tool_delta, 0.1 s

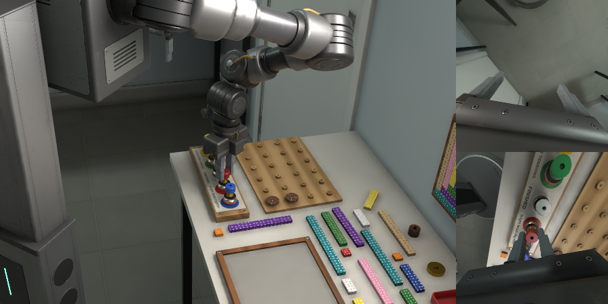R 24 934 1265, 0 100 0, 67 0 75, 24. L -202 840 1739, 0 100 0, -88 0 48, 110. Camera 1010, 2 57 82, 100 -3 0

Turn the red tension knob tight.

R500500500500500561476 L500500500
